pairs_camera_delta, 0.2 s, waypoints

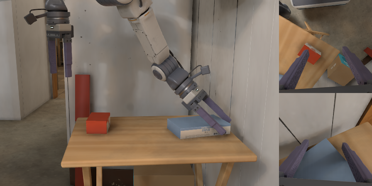R 249 93 942, 71 70 -11, -41 28 -87, 80. L -235 -65 952, 0 98 22, -67 -17 73, 80. Camera 962, 0 -98 -22

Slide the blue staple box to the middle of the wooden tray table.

R: position x=-37 y=+2 z=-4 rotation rx=-0.1 ry=+0.0 rz=+0.5 | L: position x=+0 y=+0 z=+0
